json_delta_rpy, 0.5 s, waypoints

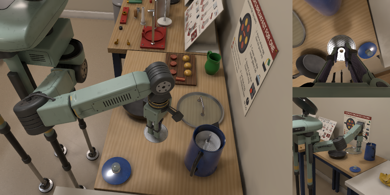R 607 -225 152, 0 0 -100, -45 -90 0, 18. Base. Camera 637 -714 868, -9 66 -75, 99 14 1

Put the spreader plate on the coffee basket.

{"arm": {"position": {"x": 137.6, "y": -14.6, "z": 71.8}, "rotation": {"roll": -0.1, "pitch": 0.0, "yaw": 2.2}, "grip": 0.00}, "base": {"forward": 0.1, "left": 0.0, "turn_left": 0.0}}
